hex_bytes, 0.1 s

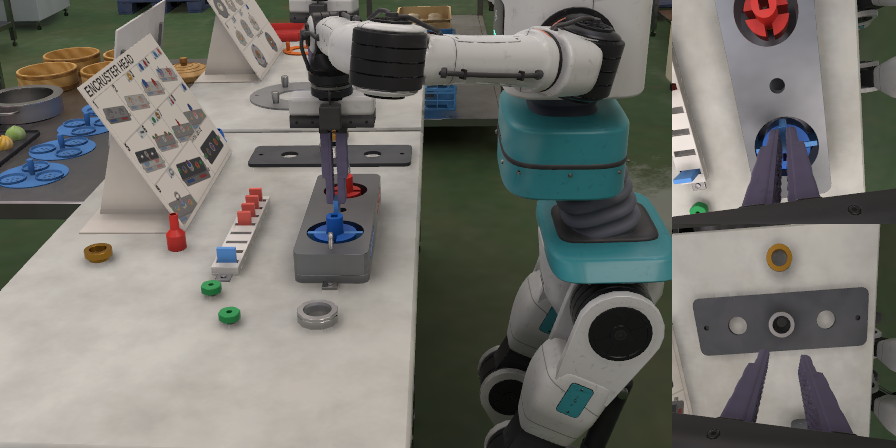R -37 460 1754, 0 100 0, 95 0 -31, 35. L -22 532 1316, 0 100 0, 100 0 -10, 7. Base. Camera 633, -2 41 91, 100 4 0

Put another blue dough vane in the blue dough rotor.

800800800800800800BA07FE7FE80A7FB7FC80CFFF800800800
